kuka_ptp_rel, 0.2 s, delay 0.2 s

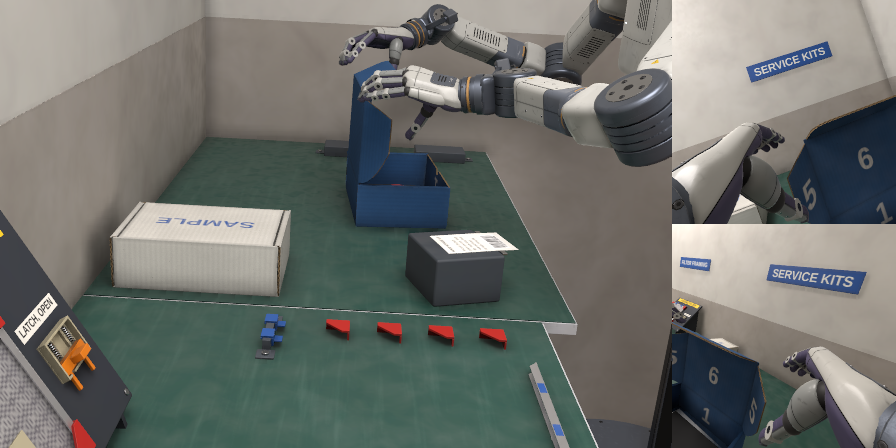R joints 13 44 -4 102 84 -45 -13, 589 -265 239, 32 56 -76, 82 24 52, 94, tips 15 -7 124, 21 101 125, 4 102 125, -13 101 122, -28 101 104. L joints 48 48 -80 123 -27 -57 107, 556 79 226, 62 -38 -68, -75 -5 -66, 94, tips 15 8 124, 21 -101 125, 4 -101 125, -13 -102 121, -28 -101 104. Torso joints 772. Camera 615 1524 520, 2 -94 -33, -100 -3 5

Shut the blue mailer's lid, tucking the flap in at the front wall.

R: PTP_REL {A1 1.35, A2 -2.34, A3 0.72, A4 -3.10, A5 4.83, A6 -3.05, A7 -12.84}
R: GRIP(94.0)
L: PTP_REL {A1 0.83, A2 1.08, A3 -0.61, A4 -2.06, A5 -4.36, A6 6.82, A7 -1.11}
L: GRIP(93.8)
